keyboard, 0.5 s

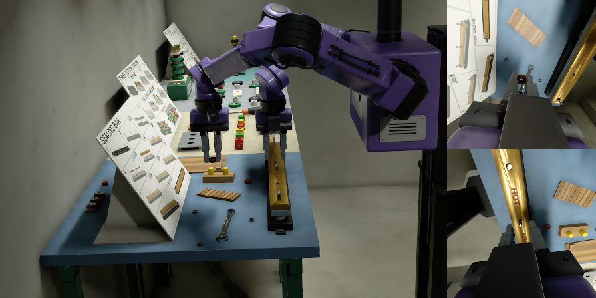R 106 547 1595, 0 100 -1, -100 0 5, 34. L -61 508 1491, 0 100 0, 100 0 -5, 19. Base. Camera 655, -2 31 95, 100 6 0

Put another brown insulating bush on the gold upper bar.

R> a62 f16 w62 x1 L> x5
